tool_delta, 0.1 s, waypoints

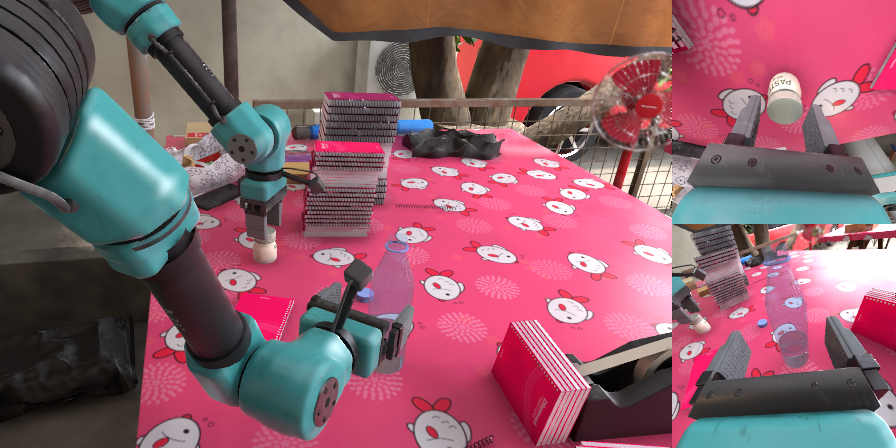R 65 413 594, 46 7 88, 89 0 -46, 93. L -114 475 950, 0 100 0, -33 0 -95, 54. Camera 550, 2 44 90, 100 -5 0

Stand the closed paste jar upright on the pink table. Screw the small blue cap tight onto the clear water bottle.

R500499500 L567517480502500491500
